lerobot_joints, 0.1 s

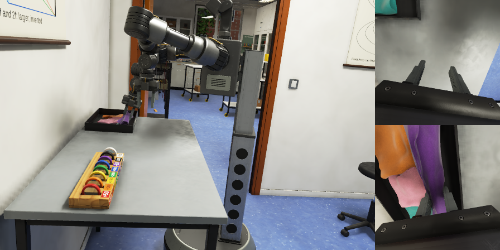R joints 91 -1 -118 82 -57 -10 70, 566 -3 44, 25 6 -97, -93 -24 -26, 27. L joints 112 40 -115 138 -70 4 98, 381 258 182, 0 0 -100, -100 -5 0, 56. Torso joints 802. Base. Camera -24 1655 464, 13 -96 -25, -98 -16 9
{"right_j1.pos": 90.5, "right_j2.pos": -1.4, "right_j3.pos": -117.7, "right_j4.pos": 82.0, "right_j5.pos": -57.4, "right_j6.pos": -10.0, "right_j7.pos": 69.6, "right_grip.pos": 24, "left_j1.pos": 112.5, "left_j2.pos": 39.6, "left_j3.pos": -115.3, "left_j4.pos": 138.2, "left_j5.pos": -70.2, "left_j6.pos": 4.0, "left_j7.pos": 98.1, "left_grip.pos": 51, "t1.pos": 802.0, "forward.pos": 0.0, "left.pos": 0.0, "turn_left.pos": 0.0}

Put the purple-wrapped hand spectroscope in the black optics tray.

{"right_j1.pos": 89.8, "right_j2.pos": -1.6, "right_j3.pos": -118.1, "right_j4.pos": 81.3, "right_j5.pos": -56.9, "right_j6.pos": -10.3, "right_j7.pos": 69.1, "right_grip.pos": 20, "left_j1.pos": 112.3, "left_j2.pos": 39.6, "left_j3.pos": -115.4, "left_j4.pos": 138.2, "left_j5.pos": -70.2, "left_j6.pos": 3.8, "left_j7.pos": 98.1, "left_grip.pos": 51, "t1.pos": 803.1, "forward.pos": 0.0, "left.pos": 0.0, "turn_left.pos": 0.0}
